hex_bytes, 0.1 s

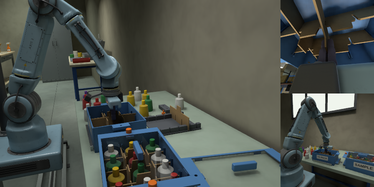R -123 321 899, 1 100 0, 29 0 -96, 2. Base. Camera 401, -1 25 97, 100 4 0

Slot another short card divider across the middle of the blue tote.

7FF80084A800800800FFF800800800
